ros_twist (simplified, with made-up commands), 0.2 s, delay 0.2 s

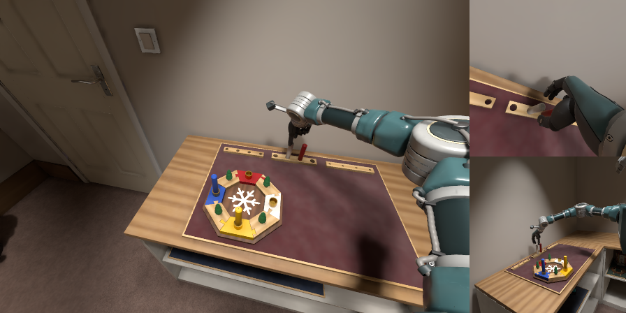R 737 -202 135, -1 0 -100, 91 -41 -1, 43, tips 15 18 125, 24 75 125, 7 76 126, -10 40 66, -22 39 60. Base. Camera 137 1 608, 72 4 -70, 5 -100 0

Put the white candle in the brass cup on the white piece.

twist: {linear: {x: 0.001, y: -0.001, z: -0.003}, angular: {x: 0.00, y: 0.00, z: 0.00}}
gripper: {position: 0.043}
thumb: {thumb_x: 0.000, thumb_y: 0.000, thumb_z: 0.000}
index: {index_x: 0.000, index_y: 0.000, index_z: 0.000}
middle: {middle_x: 0.000, middle_y: 0.000, middle_z: 0.000}
ring: {ring_x: 0.000, ring_y: 0.000, ring_z: 0.000}
little: {little_x: 0.000, little_y: 0.000, little_z: 0.000}
cmd_vel: {linear: {x: 0.000, y: 0.000}, angular: {z: 0.00}}
